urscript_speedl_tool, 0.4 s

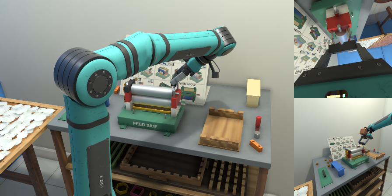R 88 528 1059, -68 69 24, -33 1 -95, 79. Base. Camera 737, -3 50 86, 100 5 0

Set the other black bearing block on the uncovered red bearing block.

speedl(in_tool([0.017, 0.002, 0.013, 0.00, 0.00, -0.03]), a=5)
rq_move(98)
set_base([0.000, 0.000, 0.000])
